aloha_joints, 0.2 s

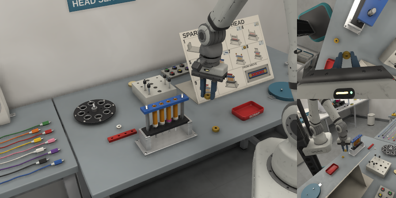R joints 45 16 129 0 35 -120, 337 -273 126, 0 0 -100, 96 -27 0, 25. Torso joints 484. Base. Camera 234 622 665, 29 -80 -52, -95 -31 -6
[0.780, 0.271, 2.254, 0.006, 0.613, -2.086, 0.23, 0.484, 0.000, 0.000, 0.000]

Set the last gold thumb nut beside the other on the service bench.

[0.798, 0.389, 2.283, -0.006, 0.468, -2.087, 0.15, 0.484, 0.000, 0.000, 0.000]
